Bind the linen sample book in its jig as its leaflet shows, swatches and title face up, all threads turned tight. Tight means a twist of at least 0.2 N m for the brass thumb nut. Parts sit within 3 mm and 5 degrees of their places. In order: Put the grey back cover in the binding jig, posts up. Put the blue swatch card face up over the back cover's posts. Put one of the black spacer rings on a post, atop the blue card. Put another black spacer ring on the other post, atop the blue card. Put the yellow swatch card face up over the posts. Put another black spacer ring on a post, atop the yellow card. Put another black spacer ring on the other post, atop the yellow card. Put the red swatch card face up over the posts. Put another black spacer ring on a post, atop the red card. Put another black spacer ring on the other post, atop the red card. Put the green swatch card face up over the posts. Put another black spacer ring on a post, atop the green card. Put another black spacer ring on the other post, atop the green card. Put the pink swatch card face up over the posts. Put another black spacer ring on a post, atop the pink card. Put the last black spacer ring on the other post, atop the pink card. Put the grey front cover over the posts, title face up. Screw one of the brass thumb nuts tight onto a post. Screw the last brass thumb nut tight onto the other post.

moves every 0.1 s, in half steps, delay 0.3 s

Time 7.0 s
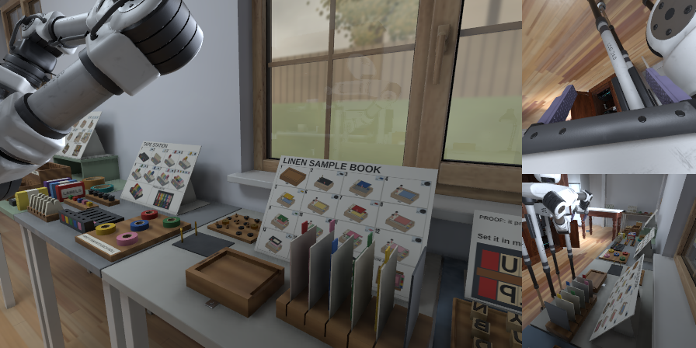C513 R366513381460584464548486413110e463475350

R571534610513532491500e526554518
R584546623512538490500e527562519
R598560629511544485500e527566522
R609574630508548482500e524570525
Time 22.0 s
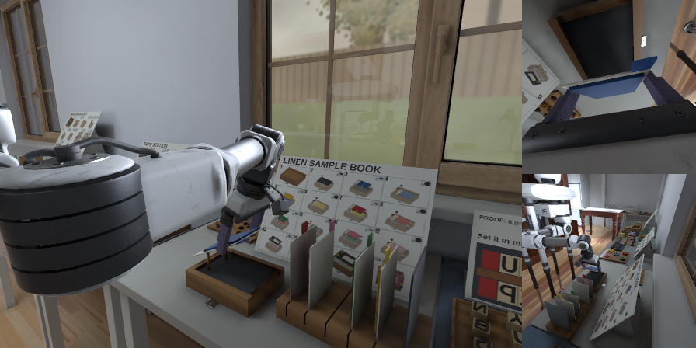C513 R484577393474595518443500418100e463524299

hold
hold
R512506495503500503500
R521510490505500506500
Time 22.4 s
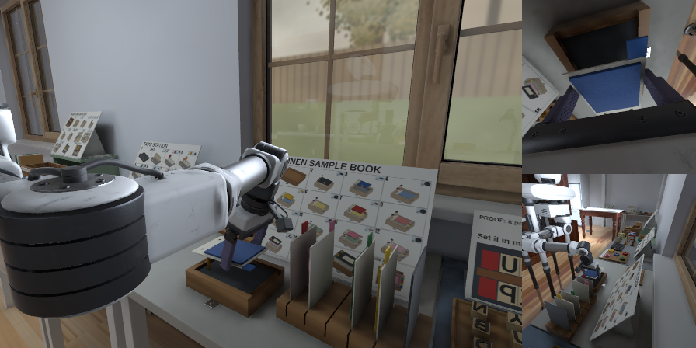C513 R484581392474595518443500418099e462525299

R519508489505500506500
R510506494
R506506498
R502508499499500498500
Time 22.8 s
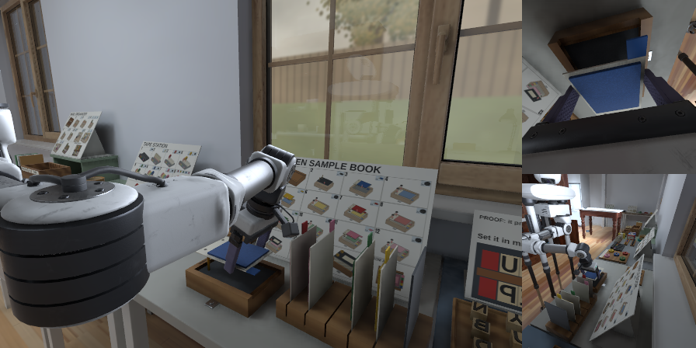C513 R487583391471594520443500418099e462528298

R500508500496500495500
R498510501492500491500
R498518501491500487500
R498524501491502487500
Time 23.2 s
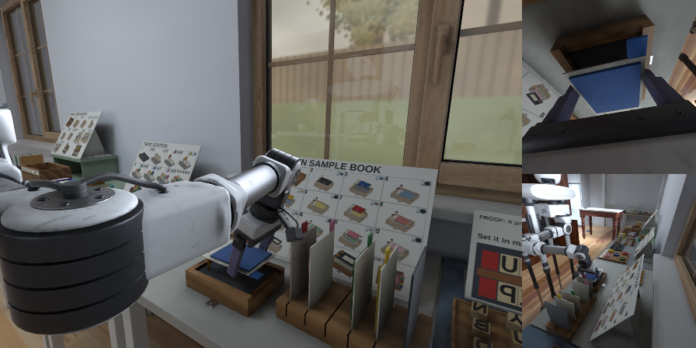C513 R488584391472594519443500418099e462528298

R500524500492500488500
R500518500493500492510
R500510500495500494508
R500506500
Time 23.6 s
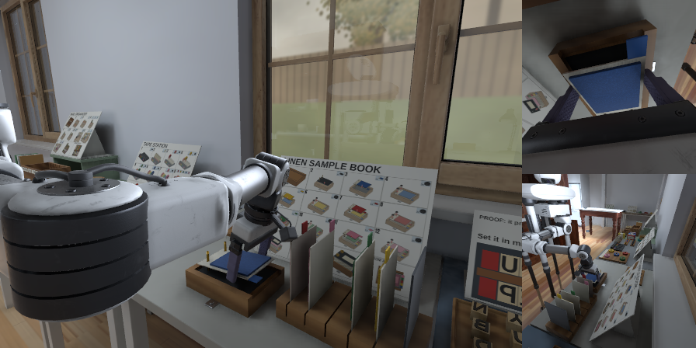C513 R488588391481597513443500418099e463526299

hold
hold
hold
hold
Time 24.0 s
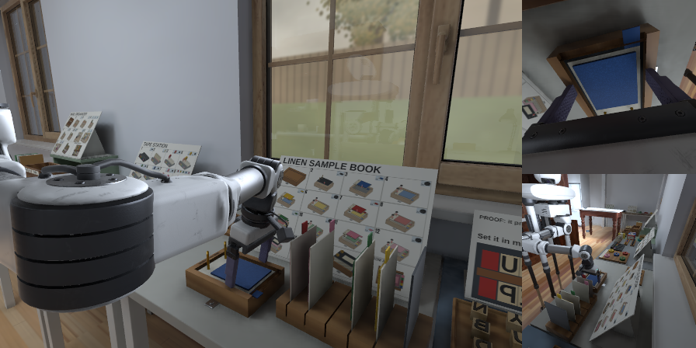C513 R488590391484598511443500418108e463526300

hold
R500476506499500498460
R499450517499500498460
R494432542497500497460
R488432569498500494460
R475450590495500491461
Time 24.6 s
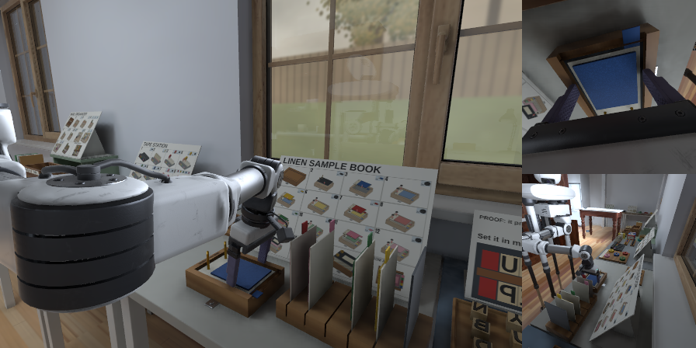C513 R488587392484598511443499418086e464523301

R461474599494500490500
R453504598491500489500
R450526595492500488500
R463538598494500490500
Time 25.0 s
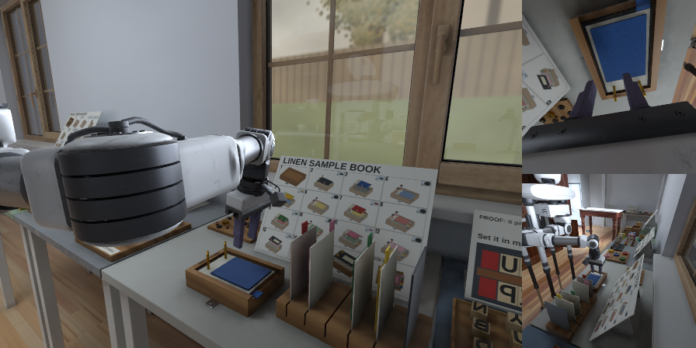C513 R484575406489599508443500418029e470515315

R479542602495500491500
R503542605496500493500
R523540604
R539534601499500496500
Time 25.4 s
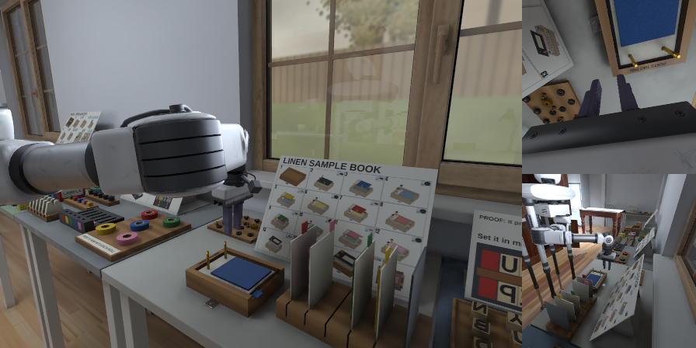C513 R475581429497600502443500418026e476514337

R545530593
R543524574
R537518552
R523508527
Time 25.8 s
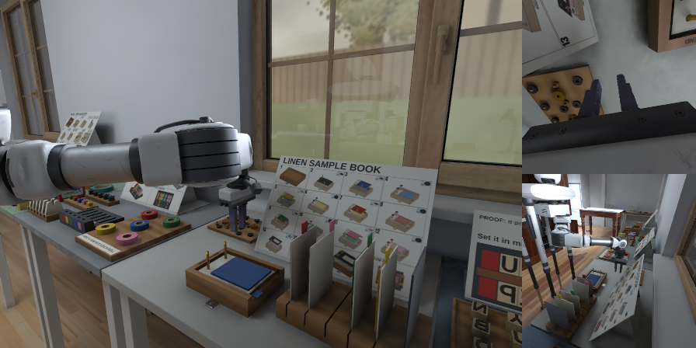C513 R480588448500600500443500418026e476519360

hold
hold
hold
R500500500
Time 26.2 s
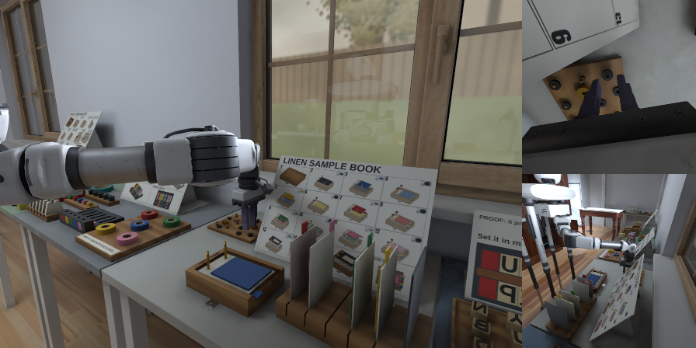C513 R486591457500600500443500418026e475521367

R500504500
R500514500
R501526502
R501528502
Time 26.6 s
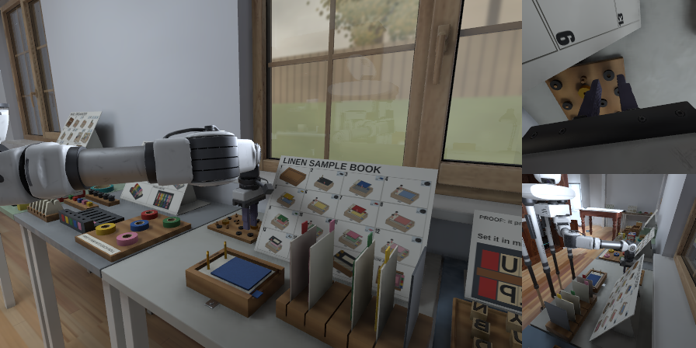C513 R486591457500600500443500418026e475521367

R500524500
R499516498
R500512500
hold
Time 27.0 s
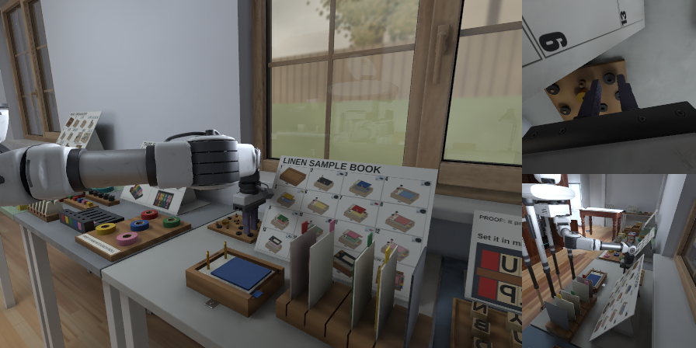C513 R487596457500600500443500418026e475523368

hold
hold
R500500500500500500489
hold
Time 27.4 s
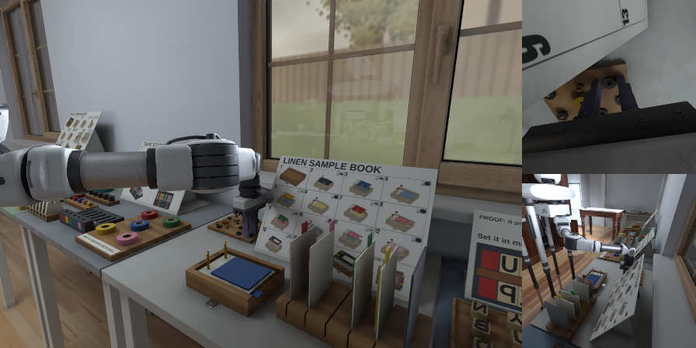C513 R486598457500600500443500418026e475524368

hold
hold
hold
hold
R496476495
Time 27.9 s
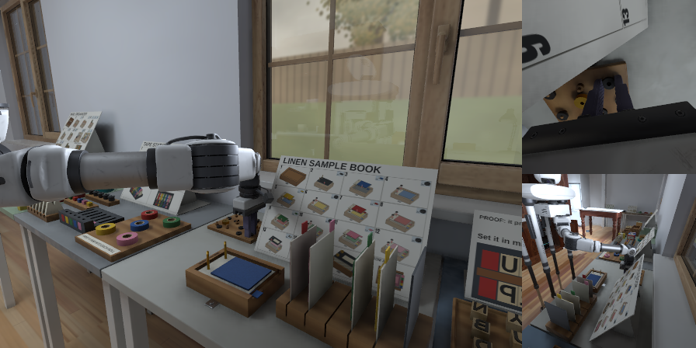C513 R486598457500600500443500418018e475524368

R491452487
R476440457
R462444428
R463448408
R471452398
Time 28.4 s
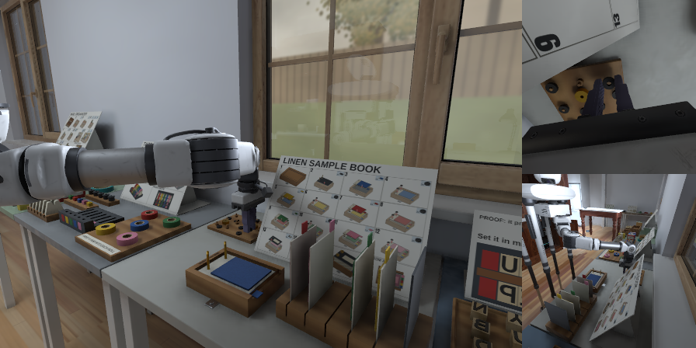C513 R484590454501600500443501418018e476520363

R483456394
R490462390
R492474389
R488486394
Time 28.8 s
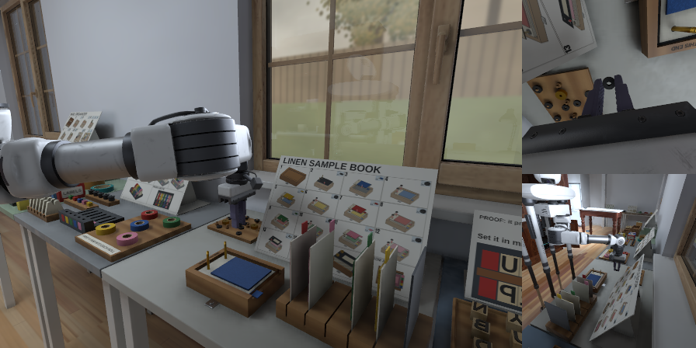C513 R478580434501600501443501418018e476512342

R488498413
R489504435
R493506464
hold
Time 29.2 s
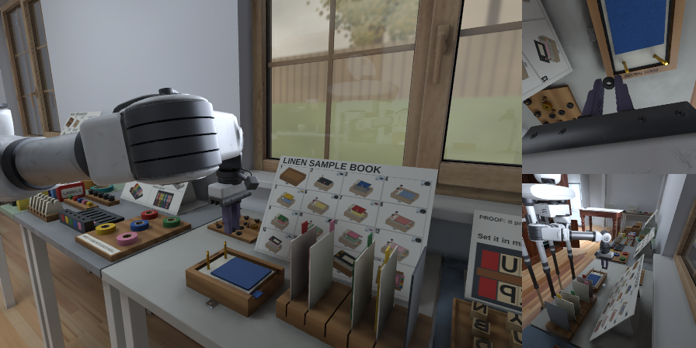C513 R476576413500600501443501418018e472509322

hold
hold
R491508508
R485516513503500500500
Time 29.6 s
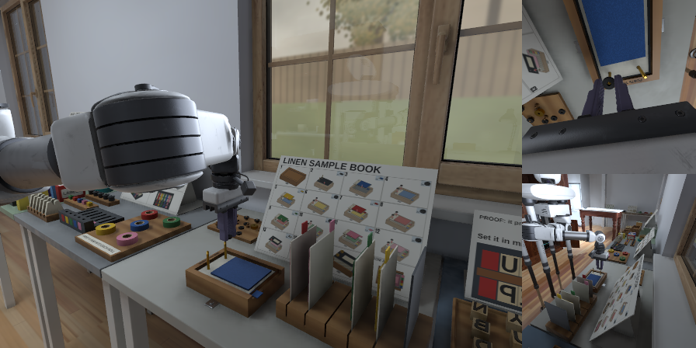C513 R475577408500600500443500418018e470509317

R486520512
R495516504
R500516500
R501522502
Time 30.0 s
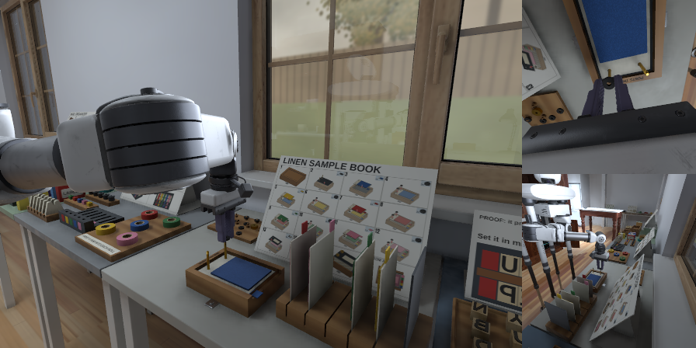C513 R473580410500600501443501418018e471510319

R500534500
R500544500
R500542500
R500532500500500500510e503524500
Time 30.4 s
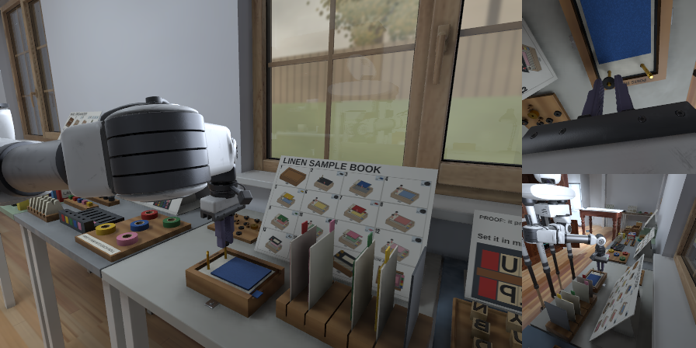C513 R473586410500600501443501418018e472513319

R500518500500500500507
R500508500
hold
hold
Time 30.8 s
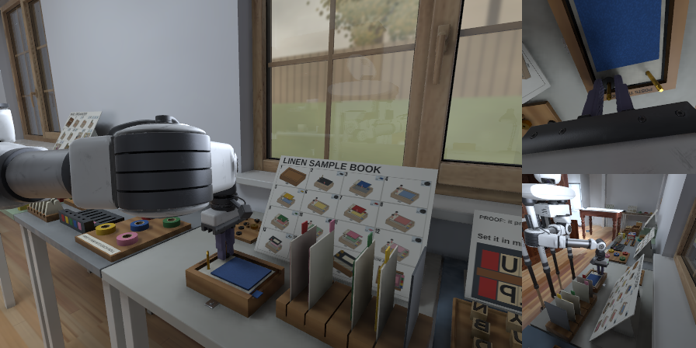C513 R473591410500600501443501418024e472517319

R500500500
hold
hold
R500476500
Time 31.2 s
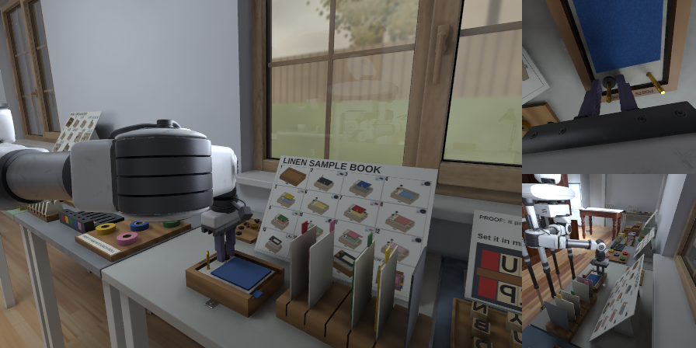C513 R473592410500600501443501418025e472517319

R497452503
R486440512
R477446528
R483476560
R496506588
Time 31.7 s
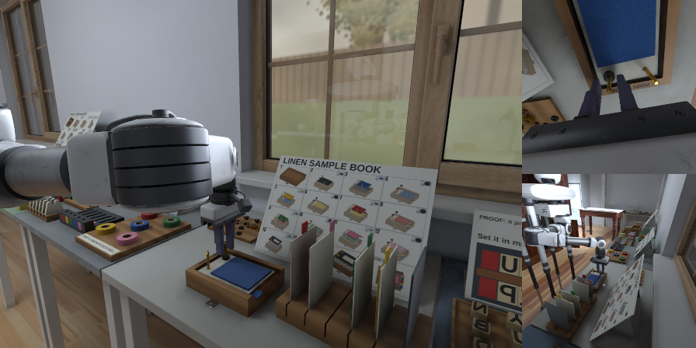C513 R472584411500600502443501418025e472513320

R509524603497500500500
R515526606
R518526603
R519526602
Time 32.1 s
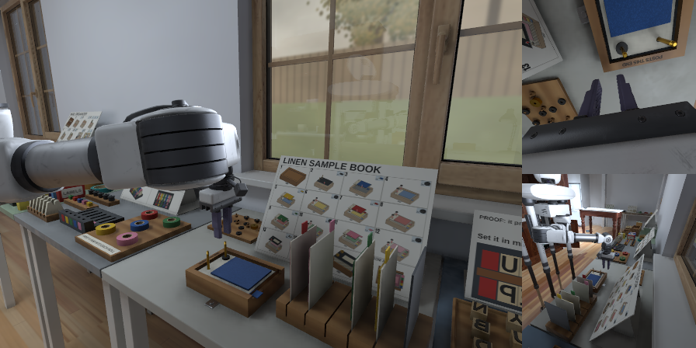C513 R471583427500600501443500418025e476513336

R522528600
R521526595
R515520576
R513514555
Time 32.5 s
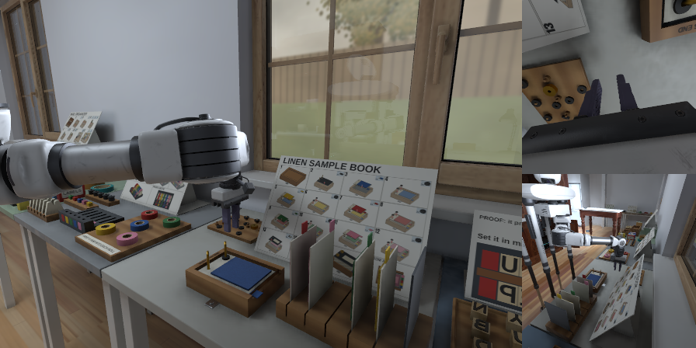C513 R474588448500600500443500418025e477517358

R509508529
hold
hold
hold
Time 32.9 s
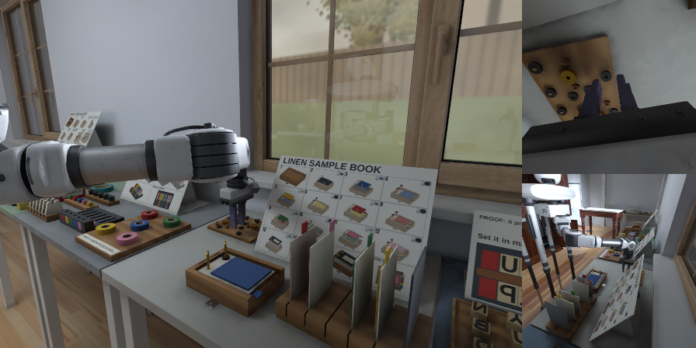C513 R477591460500600500443500418025e475520370

R500512500
R500526500
R500530500
R500524500
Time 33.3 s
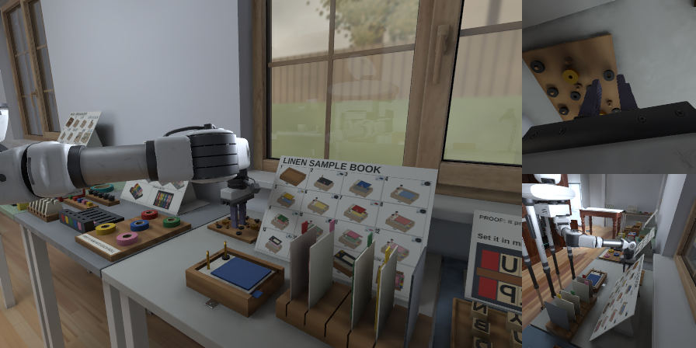C513 R477593460500600500443500418025e475520370

R500516500
R500510500
hold
R500502500
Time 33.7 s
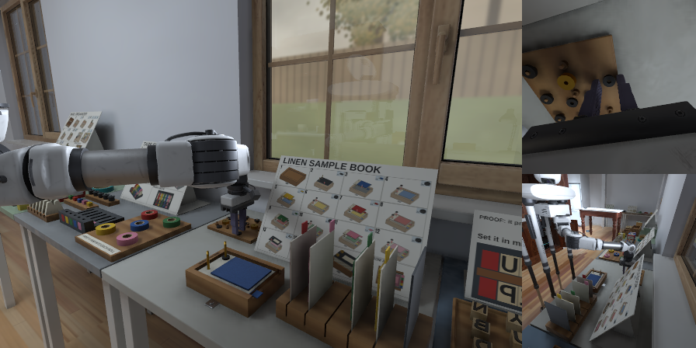C513 R477597460500600500443500418025e475523370

R500502500500500500490
hold
hold
hold
hold
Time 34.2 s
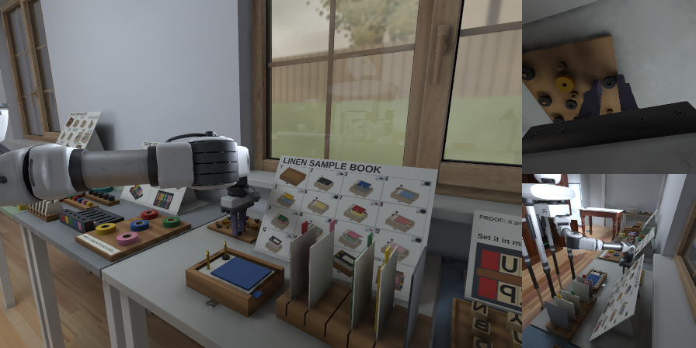C513 R477598460500600500443500418020e475523370

hold
R499476493500500500495
R497452481
R493442448
R488448415
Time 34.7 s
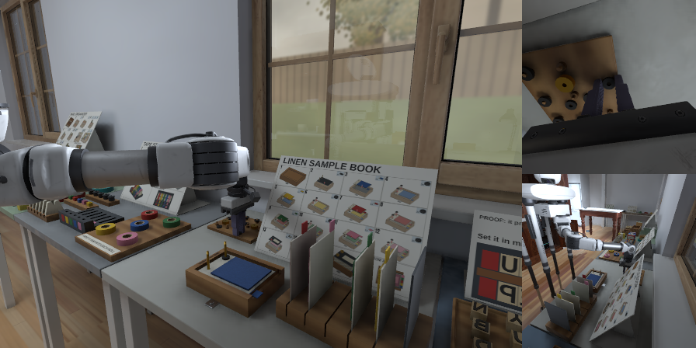C513 R477598460500600500443500418019e475523370

R485454397
R481456392e503472392
R480460391e497480392
R480468388e490482393
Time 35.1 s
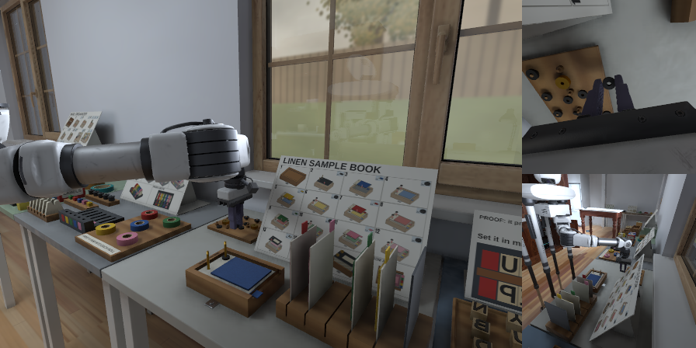C513 R475587448501600501443501418019e477515354

R482478387
R482488384
R483492385
R483496391
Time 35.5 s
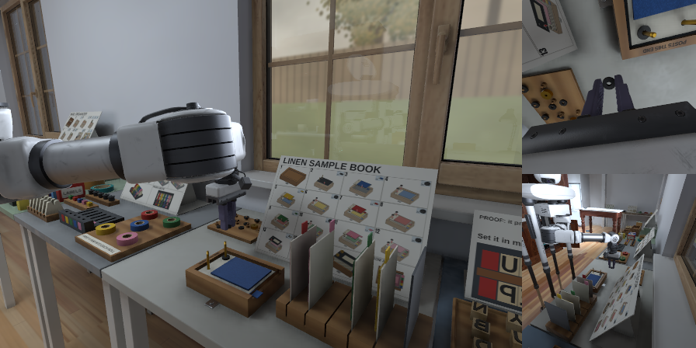C513 R471579425501600501443501418019e475511331

R484498411
R488498434
R493500464
hold
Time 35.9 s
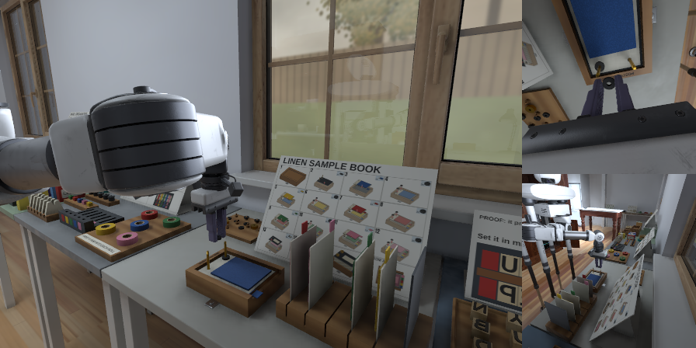C513 R468577401500600501443501418019e467509310

hold
hold
R494508505502500499500
R487516509504500499500
